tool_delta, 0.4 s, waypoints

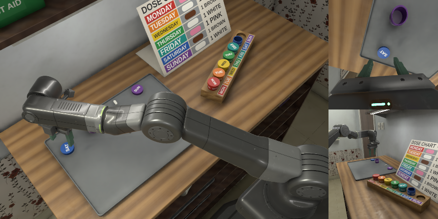R -361 941 556, -4 99 -11, 93 0 -36, 60. Base. Camera 1856, -1 81 58, 100 2 0

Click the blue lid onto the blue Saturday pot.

R508503555501514500500 B500500500
